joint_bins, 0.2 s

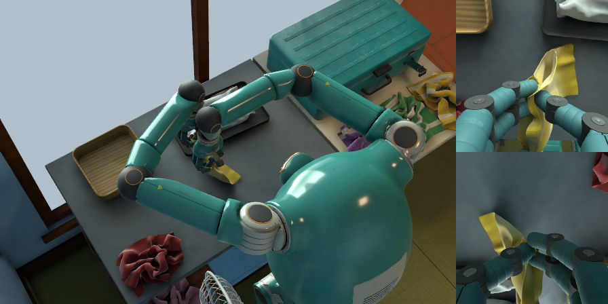R joints 109 6 -71 77 93 -90 4, 350 191 994, 0 3 -100, 2 100 3, 0, tips 0 -6 144, 12 3 145, -12 3 146. L joints 87 61 -62 107 -87 97 -27, 450 187 996, 1 3 -100, -1 -100 -3, 0, tips 0 10 144, 12 -2 147, -12 -2 145. Torso joints 474. Base. Camera -393 620 2466, 43 -29 -85, -53 -85 2

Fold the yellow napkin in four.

134 129 134 126 132 122 127 0 128 128 128 128 128 128 128 128 128 134 129 132 125 135 135 127 0 128 128 128 128 128 128 128 128 128 128 128 128 128
